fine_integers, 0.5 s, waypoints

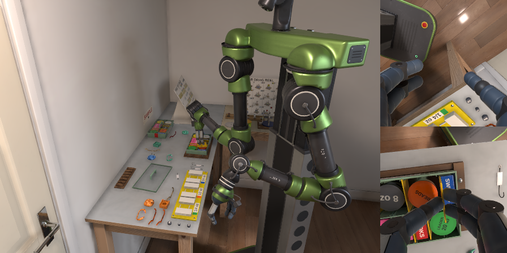R 137 -492 83, -6 17 -98, 52 84 12, 0, tips 0 -8 144, 12 6 146, -12 6 146. L 302 140 97, 0 0 -100, 97 25 0, 52, tips 0 35 145, 12 -34 147, -12 -34 147. Base. Camera 701 913 893, -30 -86 -42, -94 33 -1
13655,-49212,8325,-8177,-29181,-2319,0,0,-764,14441,1151,616,14617,-1152,646,14629,30234,13971,9749,19223,24830,1,5245,0,3535,14537,1152,-3418,14658,-1151,-3420,14661,0,0,0

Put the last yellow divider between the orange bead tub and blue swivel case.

13605,-49286,8115,-8158,-29148,-2139,0,0,330,13965,1152,-335,14159,-1151,-171,14248,30263,13944,9744,19224,24832,-12,5256,0,3561,14540,1151,-3377,14654,-1151,-3380,14657,7,-22,1
